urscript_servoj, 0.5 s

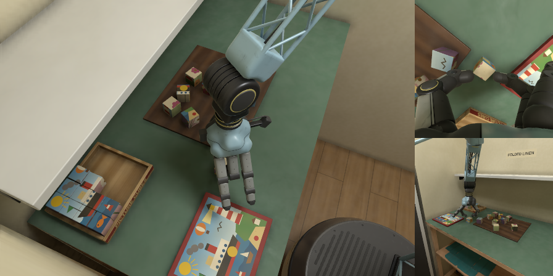R joints 22 60 44 111 -65 41 -73, 641 127 58, -3 1 -100, -73 68 3, 37, tips 0 -32 157, 30 124 157, 0 29 160, -30 125 157. Torso joints 615. Camera 482 459 738, 29 -45 -84, -83 -56 1
servoj([0.3822, 1.0482, 0.7598, 1.9372, -1.1354, 0.7100, -1.2823])
rq_move(192)
set_thumb([0.000, -0.032, 0.157])
set_index([0.030, 0.124, 0.157])
set_middle([0.000, 0.029, 0.160])
set_ring([-0.030, 0.125, 0.157])
set_torso([0.615])

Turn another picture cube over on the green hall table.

servoj([0.3210, 0.9824, 0.6494, 1.9710, -1.0639, 0.5569, -0.7097])
set_thumb([0.000, -0.032, 0.158])
set_index([0.030, 0.124, 0.158])
set_ring([-0.030, 0.124, 0.158])
